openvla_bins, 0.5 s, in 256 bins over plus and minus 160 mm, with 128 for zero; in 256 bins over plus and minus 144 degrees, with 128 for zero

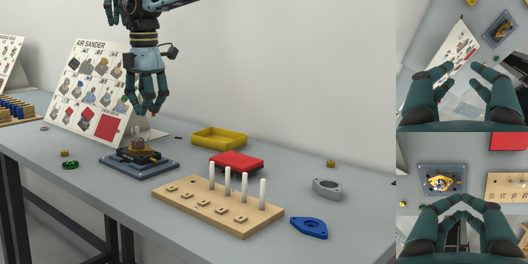R -111 -54 927, 1 96 29, 71 19 -68, 0, tips 19 -8 130, 19 6 131, -19 5 130, -19 -6 130. L -210 -303 1141, 1 96 30, -9 29 -95, 28, tips 18 22 131, 19 -22 131, -19 -22 131, -19 22 131. Base. Camera 1258, -1 -96 -29

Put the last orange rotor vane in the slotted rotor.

109 157 166 128 128 128 0 128 128 128 128 128 128 128 128 128 128 128 128 127 128 128 128 128 128 65 128 128 128 128 128 128 128 128 128 128 128 128 128 128 128
